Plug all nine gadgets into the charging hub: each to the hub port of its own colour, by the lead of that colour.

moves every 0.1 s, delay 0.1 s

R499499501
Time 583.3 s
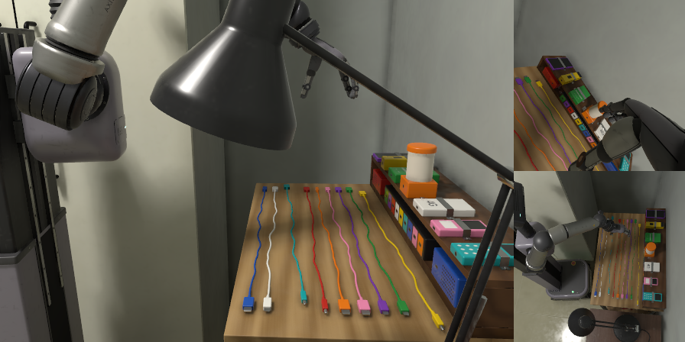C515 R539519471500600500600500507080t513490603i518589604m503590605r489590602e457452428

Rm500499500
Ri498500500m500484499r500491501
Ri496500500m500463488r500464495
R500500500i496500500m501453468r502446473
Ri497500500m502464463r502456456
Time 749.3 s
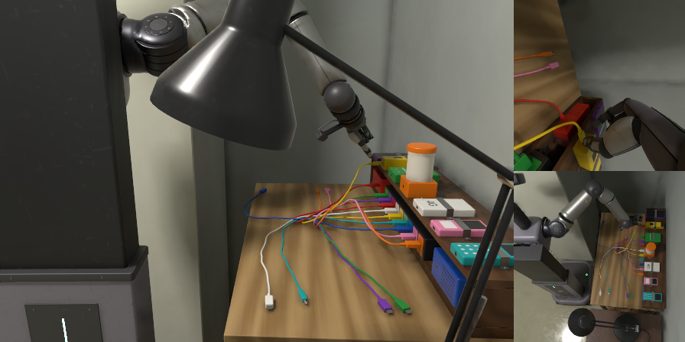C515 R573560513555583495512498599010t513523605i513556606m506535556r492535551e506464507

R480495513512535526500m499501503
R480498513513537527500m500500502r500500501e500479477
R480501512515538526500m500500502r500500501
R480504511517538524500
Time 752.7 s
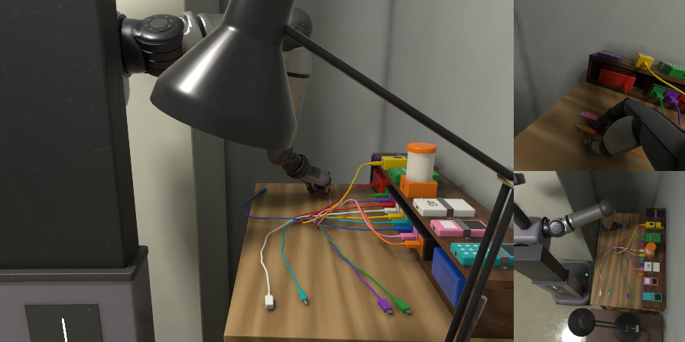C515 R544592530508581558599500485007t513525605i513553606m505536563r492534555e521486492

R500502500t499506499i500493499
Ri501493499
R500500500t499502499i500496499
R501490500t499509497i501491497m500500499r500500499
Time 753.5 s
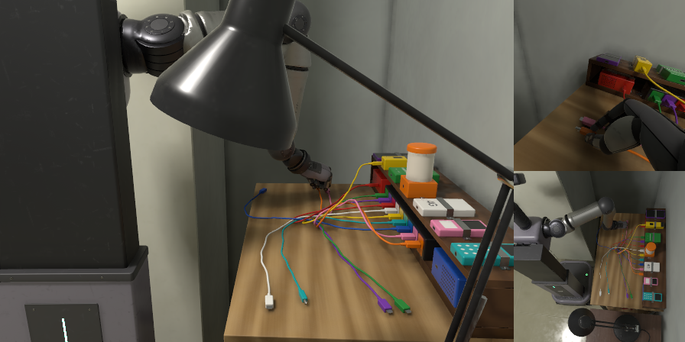C515 R545587530508581558599501486000t513529605i514545606m505536560r492534553e520480494

R507454485500510499500r500500498
R507459472500520500500i501491497m500500497r500500498
R507465459500529500500t501510497i502489496r500500498
R507470450500535500500t501512496i502487495m500500497r500500498
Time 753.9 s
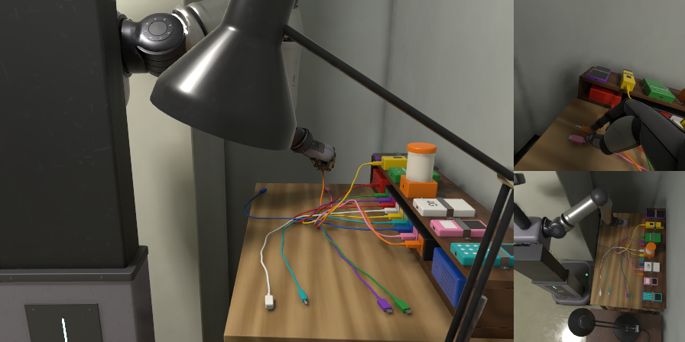C515 R547573526513581557597500477000t513529604i514546606m505536557r492534551e513466496

R507474446500538500500t502514495i502485494r500501498
R508477444500540500500t502515494i503484493m500500498r500501498
R508480444500540500500t502517494i503483493m500501498
R509485443500540499500r500501499
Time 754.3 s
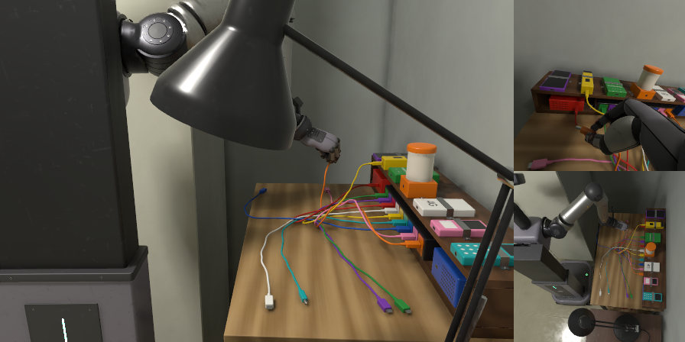C515 R550564509534581548581501441000t513530604i514546606m505536554r492535548e508457497

R511490443499540499500i503483492r500501499
R513497443499540500500
R514502442499540500500e505507501
R515505442500540500500e511512497
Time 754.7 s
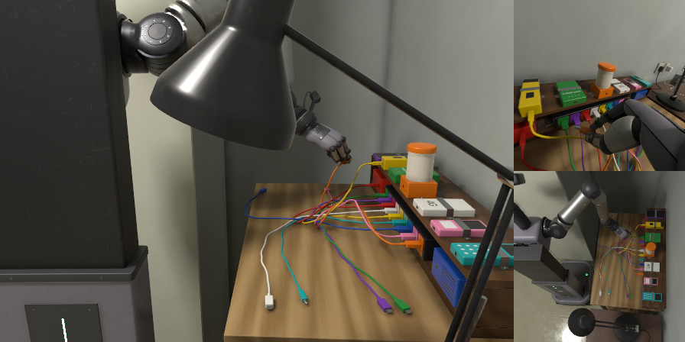C515 R554560490552581528548500412000t513530604i516545606m505537553r492536547e505454498

R516507442500539500500t502512496i500488495e515515493
R519508448500535500500t502507498i499492497r500501500
R521510456500529500500
R525510471500520500500
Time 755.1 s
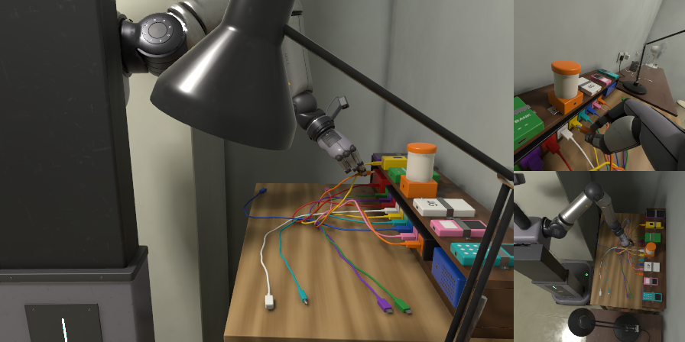C515 R560562471558581504507500400000t514529604i514546605m505537553r492536547e509458496

R526509483
R520506492r500499500
Rt499508497
hold
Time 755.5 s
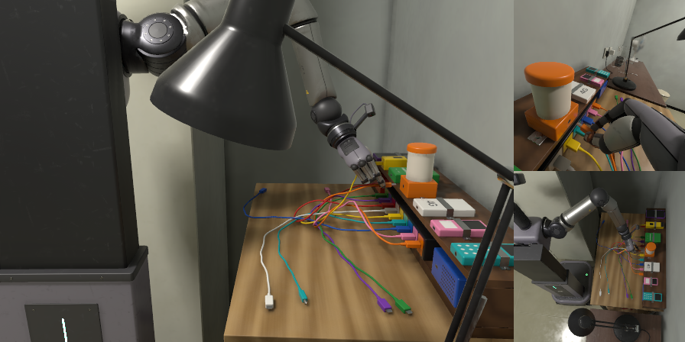C515 R568566463558581494490500401000t515529605i514546606m505537553r492536547e514464492

R500499500
hold
hold
R502499500500497503500
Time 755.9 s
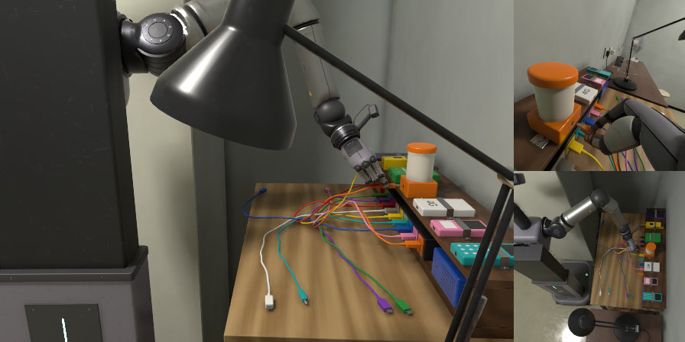C515 R569566463558581494490500401000t515529604i514546606m505537553r492536547e515464492

R504499500501494507500
R506498499501494507500
R507498499
R506499499
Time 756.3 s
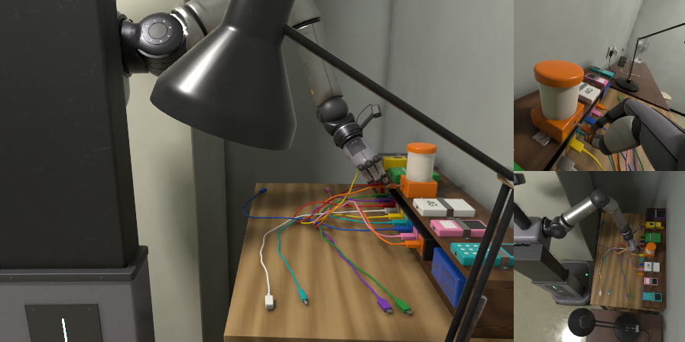C515 R570566463554584497494500400000t515529604i514546606m505537553r492536547e515463491

R505499500
R504499500
hold
Rt500510497i502490496
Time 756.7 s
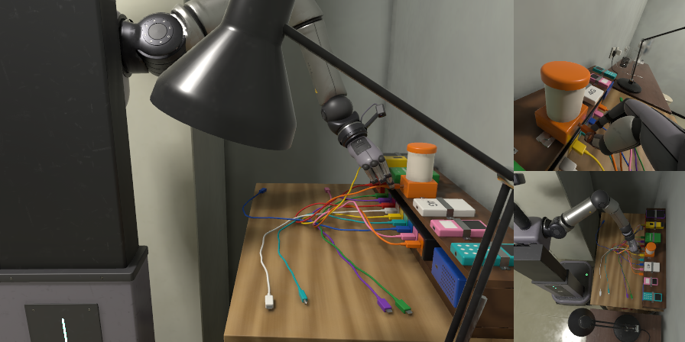C515 R572566463553585498495501400000t514529604i514546606m505537553r492536547e515464490

Rt500512497i502488496
Rt500513496i502487495
Rt501515495i503485494r500501500
Rt502518493i504481491
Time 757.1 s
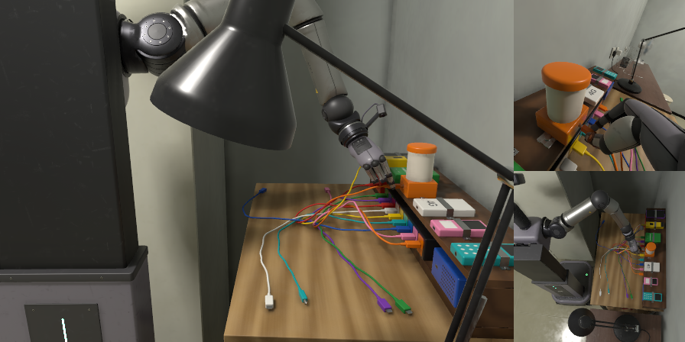C515 R572566463553585498495501400000t514529604i514546606m505537553r492536547e515464490

R501500498511500499500t503528486i505471483m500500501
R504501497522500498500t504535480i505465475e496492500
R505501498514500499500t504535479e497497504
R506500502493500500500t505535479m500500499
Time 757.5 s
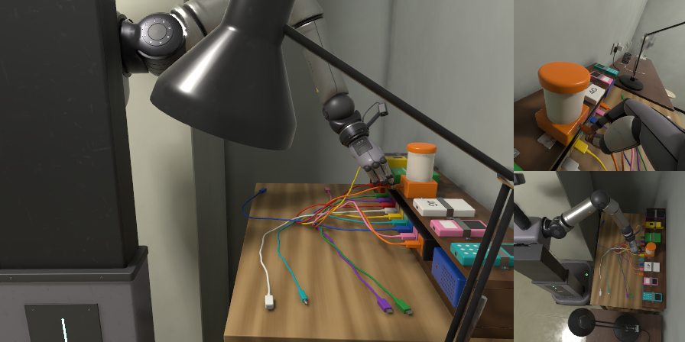C515 R573566462553584505495509401000t513530604i514545605m505537553r492537547e515463489

R506500506473500502500
R506501509463500502500
R505501506479500501500
R504501501504500500500
